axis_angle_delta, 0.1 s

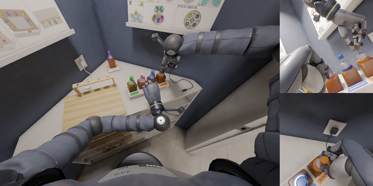R 607 -169 1020, 9 24 -97, 69 -72 -11, 2, tips 16 39 124, 29 65 129, 6 48 124, -10 44 55, -22 42 50. L 495 -84 998, 86 7 -51, -49 -16 -85, 0, tips 21 -44 80, 18 -46 124, 6 -44 74, -10 -41 66, -22 -39 60. Camera 126 -3 1395, 62 -3 -78, -4 -100 0

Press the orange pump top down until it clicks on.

right position: 0.0 0.0 -0.5; rotation: 0.07 0.10 -0.99 0.1; gripper: 0.0; thumb: 0.0 1.5 -0.5; index: -0.8 -2.2 -0.7; middle: 0.1 0.5 0.3; ring: 0.0 0.0 0.0; little: 0.0 0.0 0.0
left thumb: 0.0 0.0 0.0; index: -0.1 -0.2 0.0; middle: 0.0 0.0 0.0; ring: 0.0 0.1 0.1; little: 0.0 0.0 0.0
